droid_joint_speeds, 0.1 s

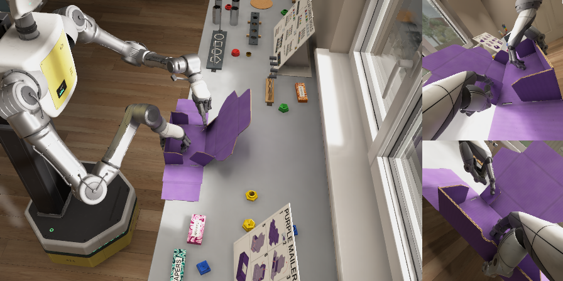R joints 28 20 -49 119 12 -96 49, 534 -36 802, -9 -2 -100, 96 25 -9, 60, tips 12 12 134, 25 88 135, 6 88 135, -11 83 132. L joints 25 34 -25 109 59 -63 -16, 629 141 821, 12 -21 -97, -53 81 -24, 0, tips 27 -85 102, 32 -119 131, 5 -43 70, -10 -40 64. Torso joints 691. Base. Camera 784 -1111 2056, -6 67 -74, 99 11 2

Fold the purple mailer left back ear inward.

[0.00, 0.00, 0.00, 0.00, 0.00, 0.00, 0.00, 0.44, 0.000, 0.000, 0.000, 0.000, 0.000, 0.000, 0.000, 0.000, 0.000, 0.000, 0.000, 0.000, 0.22, -0.22, -0.24, -0.09, -0.74, -0.48, 0.87, 1.00, 0.000, 0.000, 0.000, 0.000, 0.000, 0.000, 0.000, 0.000, 0.000, 0.000, 0.000, 0.000, 0.000, 0.000, 0.000, 0.00]
